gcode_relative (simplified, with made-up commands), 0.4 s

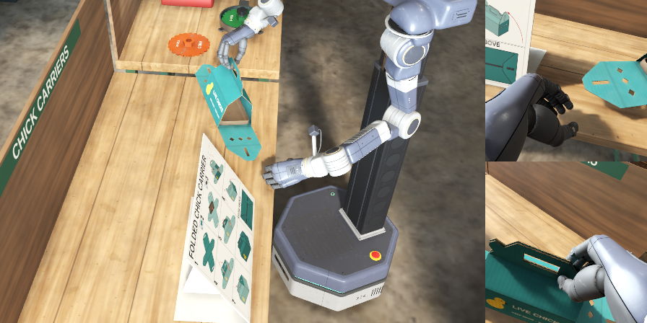R 418 -199 1060, 25 31 -92, 97 -11 23, 0, tips 15 42 122, 21 56 123, 4 57 123, -12 58 121, -27 62 109. L 412 150 902, 0 -71 -71, -100 -1 0, 21, tips 15 -29 124, 21 -64 126, 4 -65 125, -12 -65 121, -27 -67 109. Base. Camera 1032 1292 2199, -29 -65 -70, -92 38 3

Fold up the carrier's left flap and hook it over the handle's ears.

T1 G91 G1 X0.2 Y0.1 Z0.0
T2 G91 G1 X0.0 Y0.0 Z0.0 A0.0 B0.0 C0.0 S21.2
